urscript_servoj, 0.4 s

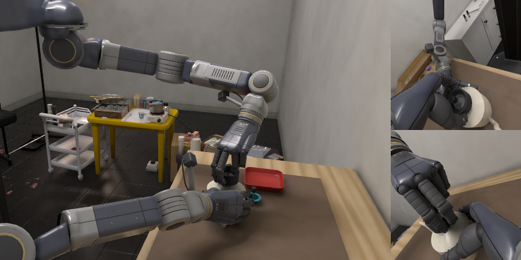R joints 28 42 -82 73 80 -15 33, 554 97 924, -6 91 -42, 100 7 1, 94, tips 15 -7 124, 21 103 125, 4 100 127, -12 97 123, -28 99 105. L joints 21 80 -82 45 114 -92 -95, 553 103 982, 0 0 -100, 48 88 0, 56, tips 16 -11 124, 24 -82 125, 6 -81 126, -10 -43 56, -22 -41 51. Torso joints 629. Base. Camera 579 -670 1388, -14 92 -36, 99 16 5
servoj([0.4971, 0.7278, -1.4322, 1.2678, 1.4044, -0.2604, 0.5724]) # right
rq_move(5) # right
set_thumb([0.015, -0.007, 0.124]) # right
set_index([0.021, 0.103, 0.125]) # right
set_middle([0.004, 0.100, 0.127]) # right
set_ring([-0.012, 0.097, 0.123]) # right
set_little([-0.028, 0.099, 0.105]) # right
servoj([0.3630, 1.3974, -1.4330, 0.7772, 1.9963, -1.5992, -1.6641]) # left
rq_move(107) # left
set_thumb([0.016, -0.011, 0.124]) # left
set_index([0.024, -0.082, 0.125]) # left
set_middle([0.006, -0.081, 0.126]) # left
set_ring([-0.010, -0.043, 0.056]) # left
set_little([-0.022, -0.041, 0.051]) # left
set_torso([0.629])
set_base([0.000, 0.000, 0.0000])

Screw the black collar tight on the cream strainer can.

servoj([0.4948, 0.7309, -1.4313, 1.2635, 1.4114, -0.2648, 0.5738]) # right
rq_move(45) # right
set_thumb([0.016, 0.033, 0.125]) # right
set_index([0.020, 0.080, 0.129]) # right
set_middle([0.004, 0.088, 0.127]) # right
set_ring([-0.012, 0.090, 0.124]) # right
set_little([-0.028, 0.100, 0.105]) # right
servoj([0.6604, 1.3736, -1.5217, 1.2822, 1.8068, -1.0726, -0.7932]) # left
rq_move(70) # left
set_thumb([0.015, -0.004, 0.125]) # left
set_index([0.024, -0.088, 0.125]) # left
set_middle([0.006, -0.088, 0.126]) # left
set_ring([-0.010, -0.041, 0.061]) # left
set_little([-0.021, -0.039, 0.056]) # left
set_base([0.000, 0.000, -0.0003])
